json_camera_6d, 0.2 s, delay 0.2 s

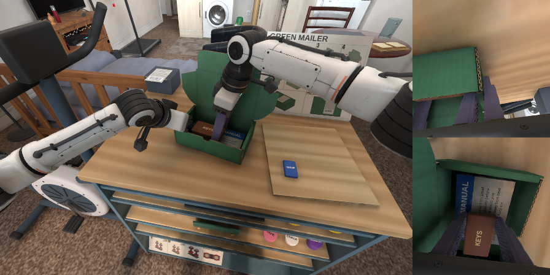R 42 -18 581, -16 66 73, -42 63 -66, 54. L -66 -47 628, 30 5 95, -91 -29 30, 9. Base. Head 5 44. Camera 431, 0 -72 -69
{"right": {"position": [0.042, -0.018, 0.581], "rotation": [0.894, 0.412, -0.177, -0.419, 0.628, -0.656], "gripper": 0.054}, "left": {"position": [-0.066, -0.047, 0.628], "rotation": [-0.290, 0.956, 0.044, -0.907, -0.289, 0.305], "gripper": 0.009}, "base": [0.000, 0.000, 0.000], "head": [0.089, 0.766]}

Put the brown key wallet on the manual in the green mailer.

{"right": {"position": [0.044, -0.010, 0.591], "rotation": [0.895, 0.409, -0.180, -0.419, 0.628, -0.656], "gripper": 0.068}, "left": {"position": [-0.066, -0.046, 0.629], "rotation": [-0.290, 0.956, 0.040, -0.908, -0.288, 0.303], "gripper": 0.008}, "base": [0.000, 0.000, 0.000], "head": [0.088, 0.765]}
